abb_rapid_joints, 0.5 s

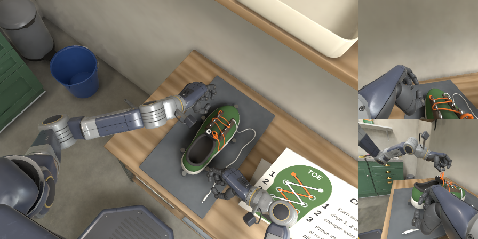R joints 61 43 -78 88 101 -78 -35, 406 -93 86, -40 48 -78, 52 82 24, 6, tips 17 32 107, 18 62 108, 7 44 74, -10 40 66, -21 39 60. L joints 41 45 -76 97 10 -46 71, 613 63 149, 42 -49 -77, -91 -20 -37, 5, tips 18 -33 106, 18 -62 108, 6 -44 74, -10 -40 66, -21 -39 59. Torso joints 566. Base. Camera 197 -62 1011, 32 18 -93, 62 -78 6
T_ROB_R: MoveAbsJ [61.0,43.0,-77.5,87.6,100.9,-77.7,-34.7], vmax, fine, tool0;
T_ROB_R: g_MoveTo 5.7;
T_ROB_R: Set_thumb [17.3,32.0,106.8];
T_ROB_R: Set_index [18.0,62.0,108.1];
T_ROB_R: Set_middle [6.7,43.5,73.9];
T_ROB_R: Set_ring [-9.7,39.8,65.8];
T_ROB_R: Set_little [-21.0,39.2,59.5];
T_ROB_L: MoveAbsJ [41.0,44.8,-75.6,96.7,10.1,-45.9,71.4], vmax, fine, tool0;
T_ROB_L: g_MoveTo 5.1;
T_ROB_L: Set_thumb [17.6,-33.0,106.0];
T_ROB_L: Set_index [18.1,-62.4,107.6];
T_ROB_L: Set_middle [6.5,-43.9,74.4];
T_ROB_L: Set_ring [-9.9,-40.3,65.8];
T_ROB_L: Set_little [-21.3,-38.9,59.2];
Set_torso [565.9];
Set_base [0.0,0.0,0.0];

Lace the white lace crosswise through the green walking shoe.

T_ROB_R: MoveAbsJ [53.2,49.1,-79.1,85.0,96.8,-83.1,-45.1], vmax, fine, tool0;
T_ROB_R: g_MoveTo 6.2;
T_ROB_R: Set_thumb [17.4,32.1,106.8];
T_ROB_R: Set_middle [6.6,43.6,74.0];
T_ROB_R: Set_ring [-9.8,39.8,66.0];
T_ROB_R: Set_little [-21.4,38.7,59.1];
T_ROB_L: MoveAbsJ [40.8,43.7,-76.1,95.9,8.6,-44.9,71.9], vmax, fine, tool0;
T_ROB_L: g_MoveTo 5.5;
T_ROB_L: Set_thumb [17.6,-33.1,106.1];
T_ROB_L: Set_index [17.2,-62.4,108.2];
T_ROB_L: Set_middle [5.7,-44.2,74.3];
T_ROB_L: Set_ring [-10.0,-40.2,65.5];
T_ROB_L: Set_little [-21.0,-38.9,59.3];
Set_base [0.0,-0.1,0.0];
